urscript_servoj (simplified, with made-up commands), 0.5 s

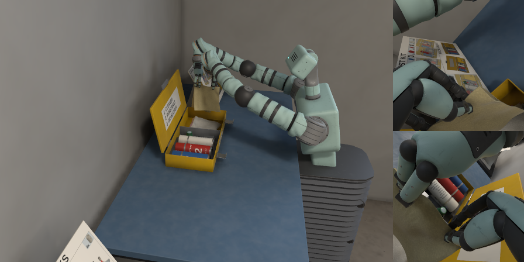R joints 107 43 -44 41 151 -126 -15, 637 -154 233, 0 0 -100, -1 100 0, 0, tips 13 31 105, 18 44 105, 2 42 104. L joints 123 15 -65 40 144 -92 -8, 558 -154 231, 0 1 -100, -1 100 1, 0, tips 12 -29 105, 18 -42 105, 4 -41 105. Torso joints 156. Base. Camera 357 1579 946, 14 -86 -49, -98 -17 2
right: servoj([1.8596, 0.7462, -0.7742, 0.7220, 2.6370, -2.1961, -0.2580])
right: rq_move(255)
right: set_thumb([0.013, 0.031, 0.105])
right: set_index([0.018, 0.044, 0.105])
right: set_middle([0.002, 0.042, 0.104])
left: servoj([2.1402, 0.2660, -1.1344, 0.7062, 2.5133, -1.6011, -0.1351])
left: rq_move(255)
left: set_thumb([0.012, -0.029, 0.105])
left: set_index([0.018, -0.042, 0.105])
left: set_middle([0.004, -0.041, 0.105])
set_torso([0.156])
set_base([0.000, 0.000, 0.0000])

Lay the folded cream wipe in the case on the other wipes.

right: servoj([1.7484, 0.8062, -0.7609, 0.8665, 2.5809, -2.1284, -0.2779])
right: set_thumb([0.017, 0.063, 0.087])
right: set_index([0.016, 0.025, 0.094])
right: set_middle([0.005, 0.033, 0.099])
left: servoj([2.0405, 0.2475, -1.0747, 0.7915, 2.3743, -1.5006, -0.1453])
left: set_thumb([0.017, -0.063, 0.087])
left: set_index([0.015, -0.022, 0.094])
left: set_middle([0.004, -0.030, 0.098])
